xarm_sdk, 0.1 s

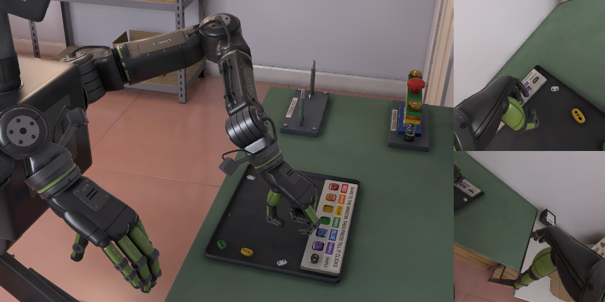R 383 -274 211, 0 0 -100, 100 0 0, 96, tips 15 -12 123, 21 106 124, 4 106 125, -13 107 122, -28 104 102. L 549 100 32, 4 0 -100, -98 20 -4, 15, tips 18 -26 107, 17 -68 108, 6 -44 74, -10 -40 66, -21 -39 59. Base. Camera 745 -843 789, -28 81 -52, 94 33 0
right.set_servo_cartesian([383.4, -274.1, 211.3, 179.8, 0.1, 90.1])
right.set_gripper_position(850)
right.move_thumb(14.9, -12.0, 123.1)
right.move_index(21.1, 105.6, 124.2)
right.move_middle(4.0, 106.3, 125.3)
right.move_ring(-12.5, 106.7, 121.6)
right.move_little(-28.1, 104.4, 102.2)
left.set_servo_cartesian([549.2, 99.7, 32.3, -177.9, 0.3, -101.4])
left.set_gripper_position(135)
left.move_thumb(17.6, -25.6, 106.5)
left.move_index(17.2, -68.1, 107.7)
left.move_middle(6.4, -43.6, 74.0)
left.move_ring(-9.8, -40.3, 66.3)
left.move_little(-21.3, -39.3, 59.3)
base.move(0.0, 0.0, 0.0)

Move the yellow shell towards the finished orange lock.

right.set_servo_cartesian([383.8, -274.1, 211.1, 179.7, 0.1, 90.1])
left.set_servo_cartesian([513.2, 72.2, 25.5, -178.1, 0.2, -106.6])
left.set_gripper_position(137)
left.move_thumb(17.5, -25.4, 106.6)
left.move_index(17.1, -68.1, 107.7)
left.move_middle(6.4, -43.7, 73.6)
left.move_ring(-9.8, -40.5, 65.8)
left.move_little(-21.1, -39.3, 59.3)
base.move(-0.1, -0.1, 0.0)
